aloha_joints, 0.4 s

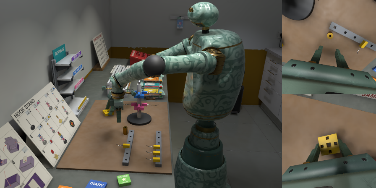R joints 70 9 -87 57 -139 62 10, 617 -25 832, 37 20 -91, 48 -88 0, 57. L joints 104 33 -123 88 117 -72 82, 516 216 912, 1 1 -100, -19 98 1, 42. Torso joints 357. Base. Camera 327 1412 1549, 5 -92 -38, -100 -6 0
[1.807, 0.581, -2.155, 1.540, 2.047, -1.258, 1.435, 0.38, 1.227, 0.154, -1.511, 0.991, -2.428, 1.079, 0.169, 0.52, 0.357, 0.000, 0.000, 0.000]

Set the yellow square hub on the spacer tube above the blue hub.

[1.745, 0.559, -2.155, 1.501, 1.999, -1.212, 1.426, 0.38, 1.297, 0.190, -1.523, 1.085, -2.406, 1.171, 0.147, 0.43, 0.357, 0.000, 0.000, 0.000]
